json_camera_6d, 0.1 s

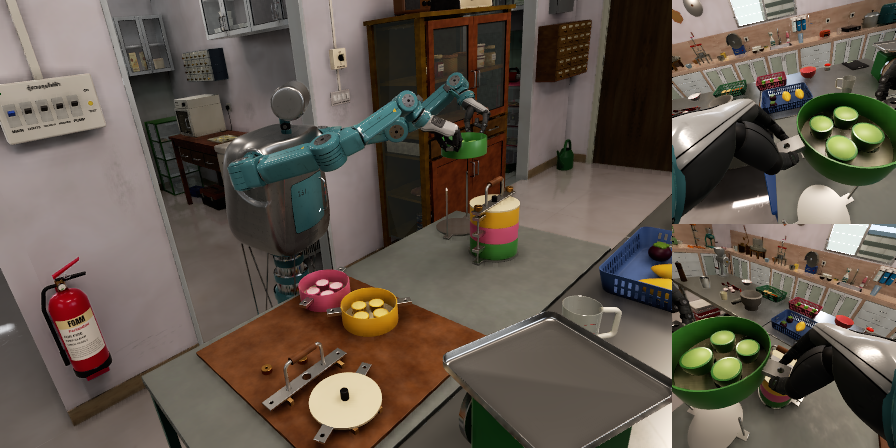R 375 -246 1419, 40 61 69, 80 14 -59, 9, tips 15 30 124, 15 63 125, 6 45 62. L 493 -321 1561, -19 98 -3, -80 -14 59, 8, tips 15 -32 124, 15 -65 125, 6 -45 63. Base. Camera 714, -11 -92 -38
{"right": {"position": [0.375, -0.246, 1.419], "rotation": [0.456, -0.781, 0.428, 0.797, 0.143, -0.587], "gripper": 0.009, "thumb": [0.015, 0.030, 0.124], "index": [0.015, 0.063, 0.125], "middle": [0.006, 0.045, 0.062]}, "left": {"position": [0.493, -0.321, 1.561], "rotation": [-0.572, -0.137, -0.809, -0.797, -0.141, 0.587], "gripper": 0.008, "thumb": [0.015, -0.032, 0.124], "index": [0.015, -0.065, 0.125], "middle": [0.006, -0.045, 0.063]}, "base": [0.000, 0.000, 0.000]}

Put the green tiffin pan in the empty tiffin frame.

{"right": {"position": [0.376, -0.236, 1.435], "rotation": [0.453, -0.781, 0.429, 0.799, 0.142, -0.585], "gripper": 0.000, "thumb": [0.018, 0.050, 0.118], "index": [0.018, 0.045, 0.119], "middle": [0.006, 0.045, 0.063]}, "left": {"position": [0.494, -0.311, 1.578], "rotation": [-0.569, -0.137, -0.811, -0.800, -0.139, 0.584], "gripper": 0.000, "thumb": [0.016, -0.050, 0.118], "index": [0.018, -0.046, 0.118], "middle": [0.006, -0.045, 0.063]}, "base": [0.000, 0.000, 0.000]}
